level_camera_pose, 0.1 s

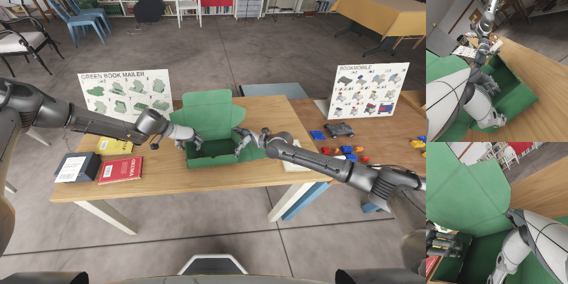R 76 621 509, -90 41 -16, -7 22 97, 104, tips 6 -39 115, 25 140 113, 6 141 113, -12 141 111. L -104 622 480, 8 99 14, -99 10 -12, 48, tips 13 -17 134, 25 -81 135, 6 -82 135, -12 -81 131. Base. Head 0 50. Camera 680, 0 77 64, 100 0 0
R519655377410541484493522597104t500500500i500500500m500500500r500500500 L474656370508599514401510488048t500500500i500500500m500500500r500500500 B500500500 E500500

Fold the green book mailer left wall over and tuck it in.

R519657377410541485492520598104t499505504r500498501 L473658371502597526401505488040t501491499i499503499m500500499r500502500 E499500
